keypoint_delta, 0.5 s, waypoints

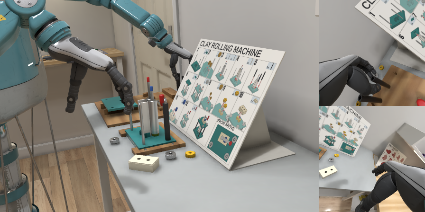R -130 181 620, 0 100 0, 98 0 -18, 96, tips 15 -12 123, 21 106 124, 4 106 125. L 70 278 1258, 0 100 0, -100 0 1, 29, tips 15 -25 124, 24 -69 126, 7 -69 125. Base. Camera 393, -2 29 96, 100 8 0

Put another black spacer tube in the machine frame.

L500500500518500500482500500t500493500i500512500m500510500
